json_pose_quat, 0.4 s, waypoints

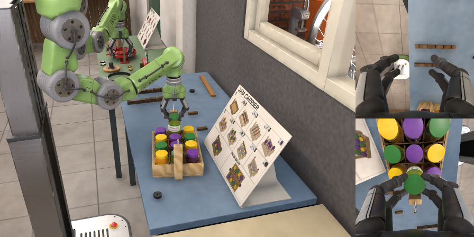R 447 -21 148, 0 0 -100, -98 18 0, 26, tips 19 -21 145, 18 21 146, -18 21 145, -18 -21 145. L 296 568 239, 0 0 -100, 100 0 0, 66, tips 19 41 147, 18 -41 146, -18 -41 146, -18 41 147. Base. Camera 157 -1266 841, 21 85 -48, 97 -24 -1
{"right": {"position": [0.447, -0.021, 0.148], "rotation": [0.001, 0.641, -0.767, 0.002], "gripper": 0.026, "thumb": [0.019, -0.021, 0.145], "index": [0.018, 0.021, 0.146], "middle": [-0.018, 0.021, 0.145], "ring": [-0.018, -0.021, 0.145]}, "left": {"position": [0.296, 0.568, 0.239], "rotation": [0.000, -0.709, -0.705, 0.000], "gripper": 0.066, "thumb": [0.019, 0.041, 0.147], "index": [0.018, -0.041, 0.146], "middle": [-0.018, -0.041, 0.146], "ring": [-0.018, 0.041, 0.147]}, "base": [0.000, 0.000, 0.000]}

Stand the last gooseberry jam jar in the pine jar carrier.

{"right": {"position": [0.447, -0.022, 0.104], "rotation": [-0.001, 0.641, -0.767, 0.002], "gripper": 0.011, "thumb": [0.018, -0.004, 0.139], "index": [0.018, -0.005, 0.135], "middle": [-0.018, -0.004, 0.135], "ring": [-0.018, 0.004, 0.135]}, "left": {"thumb": [0.019, 0.041, 0.146], "index": [0.018, -0.042, 0.146]}}
